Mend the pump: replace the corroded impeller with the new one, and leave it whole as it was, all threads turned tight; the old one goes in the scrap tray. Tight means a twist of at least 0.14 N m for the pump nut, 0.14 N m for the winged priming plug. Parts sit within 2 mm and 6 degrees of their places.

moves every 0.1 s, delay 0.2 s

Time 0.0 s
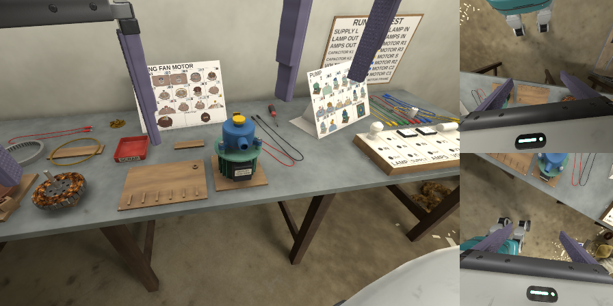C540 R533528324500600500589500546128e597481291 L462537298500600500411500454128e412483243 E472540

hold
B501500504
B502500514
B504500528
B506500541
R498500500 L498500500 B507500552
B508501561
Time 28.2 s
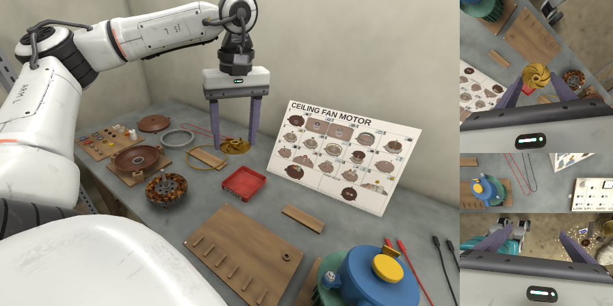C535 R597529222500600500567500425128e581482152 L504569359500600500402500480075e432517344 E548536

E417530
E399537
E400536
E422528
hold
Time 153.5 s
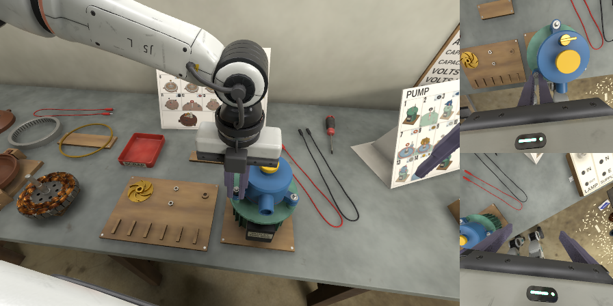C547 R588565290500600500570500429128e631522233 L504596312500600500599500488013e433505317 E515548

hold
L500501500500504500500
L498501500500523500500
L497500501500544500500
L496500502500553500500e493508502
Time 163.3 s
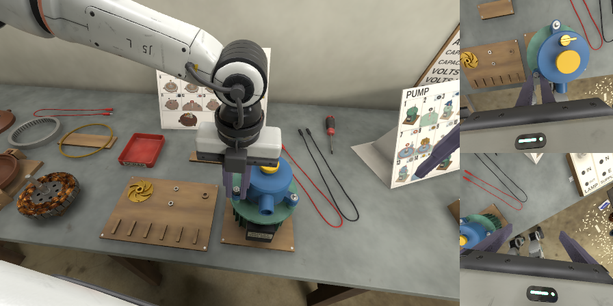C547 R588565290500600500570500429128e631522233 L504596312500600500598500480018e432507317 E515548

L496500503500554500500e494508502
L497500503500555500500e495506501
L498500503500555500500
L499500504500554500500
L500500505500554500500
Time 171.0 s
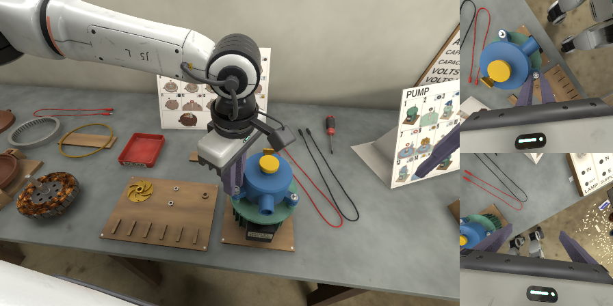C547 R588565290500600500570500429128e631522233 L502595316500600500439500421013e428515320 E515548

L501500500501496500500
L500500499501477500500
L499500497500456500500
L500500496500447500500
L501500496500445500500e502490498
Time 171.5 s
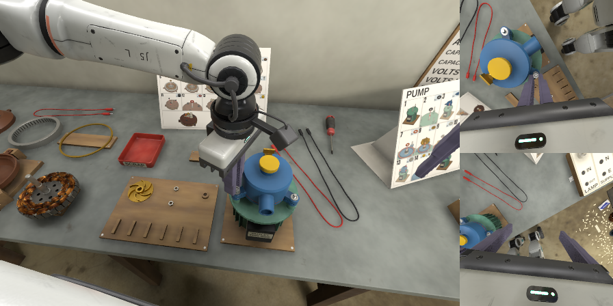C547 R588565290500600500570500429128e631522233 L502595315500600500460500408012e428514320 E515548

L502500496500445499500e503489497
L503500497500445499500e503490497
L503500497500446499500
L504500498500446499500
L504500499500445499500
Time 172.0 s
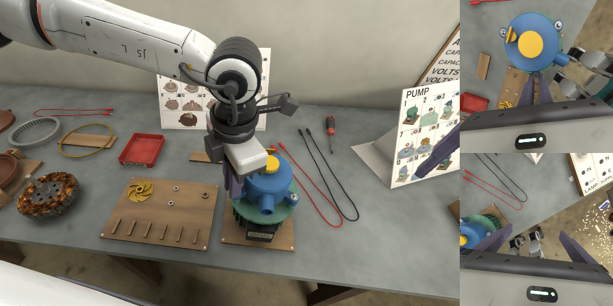C547 R588565290500600500570500429128e631522233 L502595313500600500560500420012e430509318 E515548

L505500499500449500510e507491498
L503500500500469500506e505492498
hold
hold
L500500501500503500500
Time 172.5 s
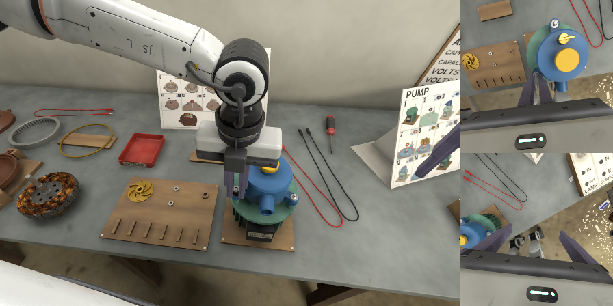C547 R588565290500600500570500429128e631522233 L504595312500600500599500487021e432506317 E515548

L499500501500519500500
L497500501500537500500
L497500501500544500500
L497500502500545500500
L498500502500545500500e496505501
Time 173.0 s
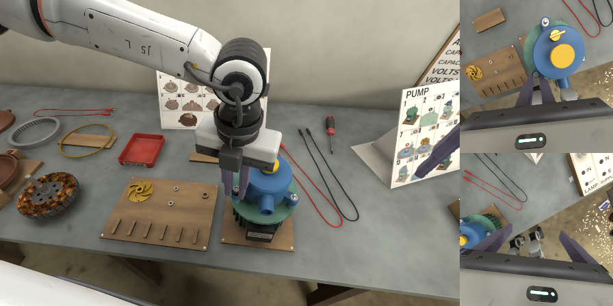C547 R588565290500600500570500429128e631522233 L503595313500600500588500452018e431509318 E515548

L498501502500542500482
L498500502500526500500
L499500501500509500500
hold
L500500500500496500500
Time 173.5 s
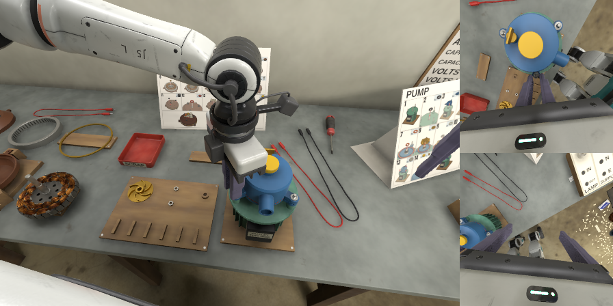C547 R588565290500600500570500429128e631522233 L502595313500600500539500408012e429511319 E515548

L501500499500480500500
L502500498500463500500
L503500498500456500500
L503500498500455500500e505489497
L503500499500455500500
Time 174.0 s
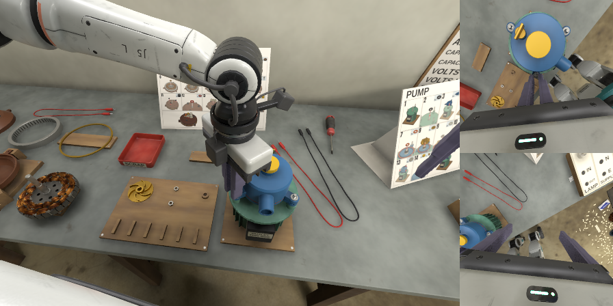C547 R588565290500600500570500429128e631522233 L503595313500600500570500429012e430510318 E515548

L503500499500458500500
L502500500500474500500
L501500500
L501500500500499500500
hold
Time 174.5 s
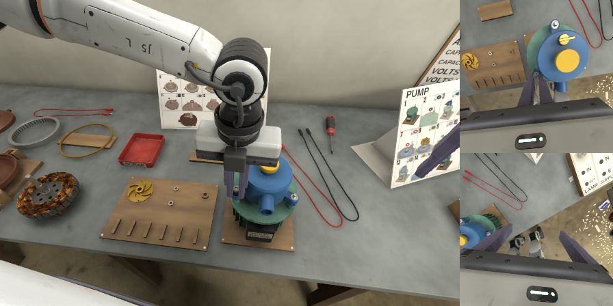C547 R588565290500600500570500429128e631522233 L504595312500600500599500487012e432506317 E515548

L500500500500500500510
L500500500500500500506
hold
hold
L501500501500504499500
L499500501500523500500
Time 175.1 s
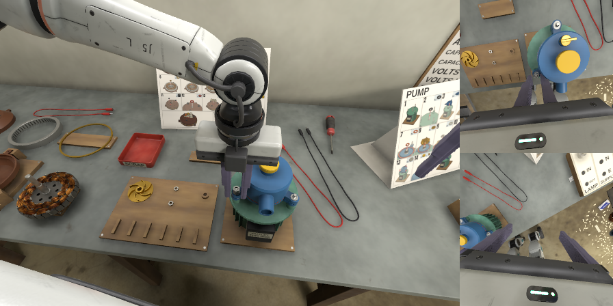C547 R588565290500600500570500429128e631522233 L504595312500600500599500488019e432506317 E515548

L496500501500544500500
L496500502500553500500
L497500502501554500500e495507502
L498500503500554500500
L498500504500555500500
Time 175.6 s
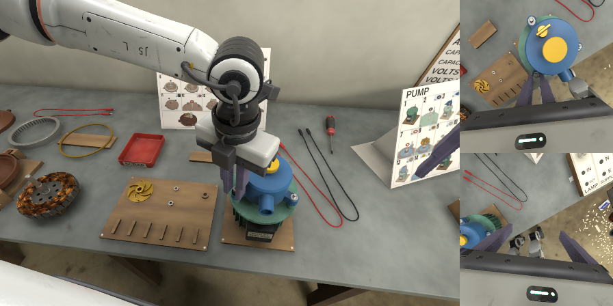C547 R588565290500600500570500429128e631522233 L503595313500600500570500429018e430510318 E515548

L499501504500555500500e497506501
L500501504500554500500
L501500504500554500500
L501500504500550500482
L501500502500531500500
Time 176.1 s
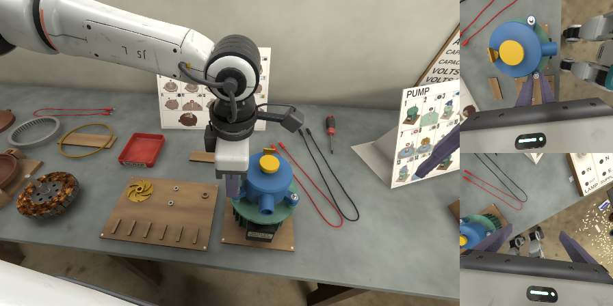C547 R588565290500600500570500429128e631522233 L502595315500600500474500404018e428515319 E515548

L500500500500511500500
hold
L500500500500496500500
L500500499500475500500
L499500497500454500500e501491498
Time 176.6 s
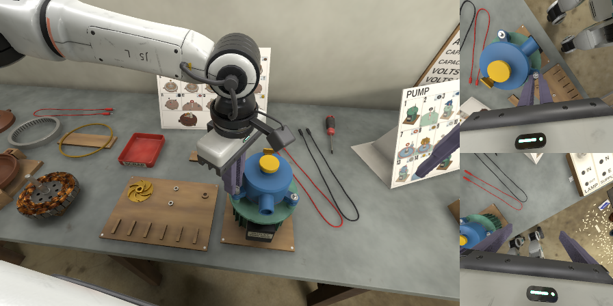C547 R588565290500600500570500429128e631522233 L502595316500600500440500420012e428516320 E515548

L500500496500445500500
L500500496500443500500
L501499496500443500500
L502498497500444500500e505488497
L503498497500444500500
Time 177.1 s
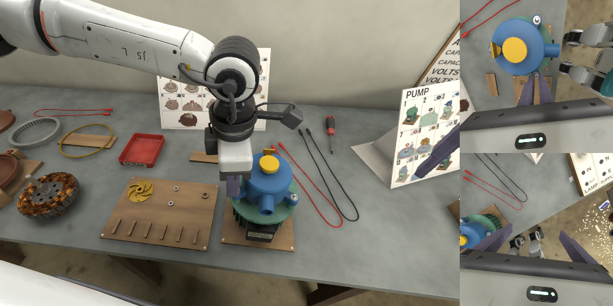C547 R588565290500600500570500429128e631522233 L502595314500600500526500403012e429512319 E515548

L503497497500447500500
L502499499500467500500
L501500499500489500500
hold
hold
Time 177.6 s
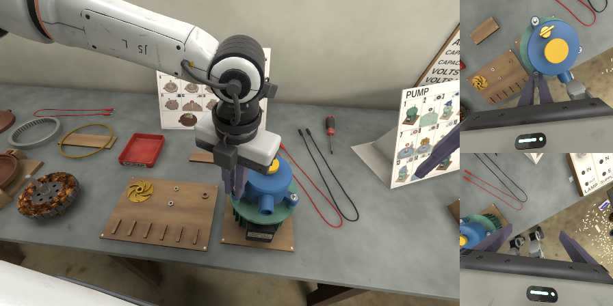C547 R588565290500600500570500429128e631522233 L503595312500600500589500455012e431508318 E515548

L497490503
L491480507500503500500
L478482515500512500500
L464489525500522500500
L457495531500526500500e459509490
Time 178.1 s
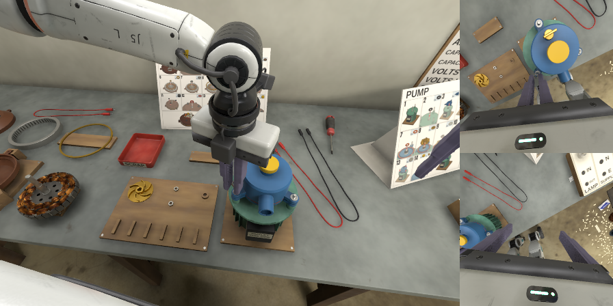C547 R588565290500600500570500429128e631522233 L498589316500600500585500447012e424507316 E515548

R498500501500499500500 L455501533500527501500e462511489
R488501505500496500500 L456510532500530501500e466516490
R475503511500493500500 L459521530500531501500e471519491
R460505518500489500500 L467535524501520501500
R450505523500486500500e478491545 L477545517501508500500
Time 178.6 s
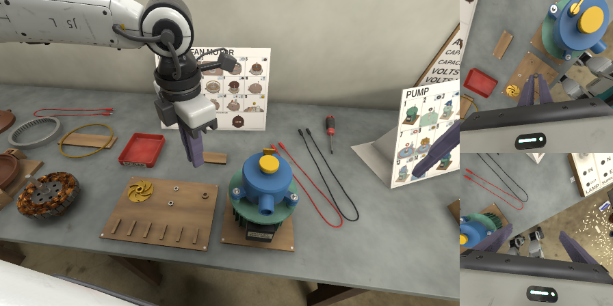C547 R584565292500600500573500432128e629521238 L477590332500600499550499414012e403515311 E515548

R445505525500484500500e472490548 L488552510
R443506526500484501500e467492547 L495555504
R443507526500484501500 L499555501
R443506526501484500500 L501551500
R442506526501484501500 L501542500
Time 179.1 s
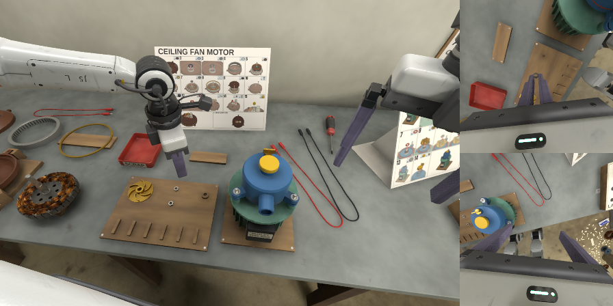C547 R553568306500600499590499457128e612517264 L468620338500600500539500408012e402527313 E515548

R443507525501484501500 L500531500
R449513524501484501500 L500521500
R456520520501486501500 L500514500
R473531513501492501500
R489538506 L500502499
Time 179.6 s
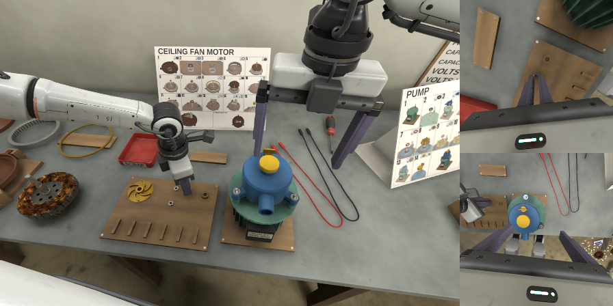C547 R526574318500600499599500484128e588519283 L468636338500600500539500408012e405535315 E515548

R498536503
R500529501e504512500
R500522501e502506500
R501516501e502507500
R501509500
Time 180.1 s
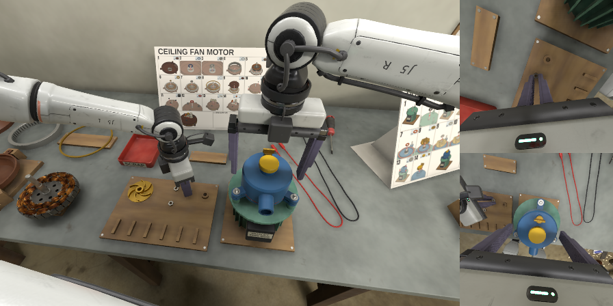C547 R520592321500600500599500488128e586527285 L468637339501600501539500408012e405535315 E515548

R500503500500500500460 L500502499500500500511
R500500501500500500460
R500499501500500500460
hold
R499500500500500500460
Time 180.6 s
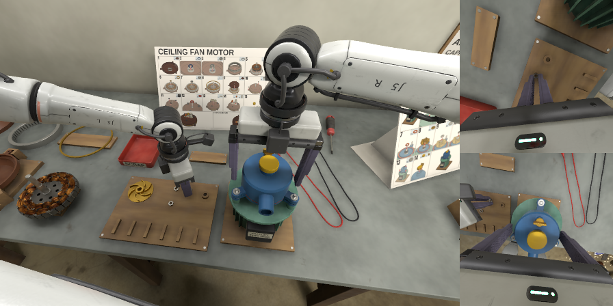C547 R521595321500600500599500488118e587528285 L468637339501600501539501408012e405535315 E515548

R499500500501500500490
R499500500501500500490
R499500500500500500490
hold
hold
